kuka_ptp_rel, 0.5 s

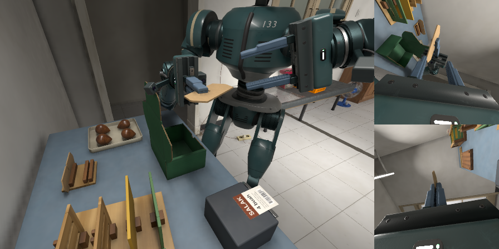R joints 30 13 -31 115 39 -37 87, 521 37 316, 64 76 7, 3 6 -100, 2. L joints 113 66 -107 117 146 -28 37, 463 108 355, 33 -89 -33, 6 -32 94, 48. Torso joints 374. Base. Camera 812 190 444, -72 -45 -52, -53 84 0

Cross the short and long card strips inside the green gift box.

R: PTP_REL {A1 -0.15, A2 0.06, A3 -0.05, A4 -0.07, A5 0.06, A6 0.21, A7 -0.14}
R: GRIP(0.0)
L: PTP_REL {A1 -17.49, A2 1.74, A3 11.58, A4 0.72, A5 9.48, A6 4.80, A7 -16.23}
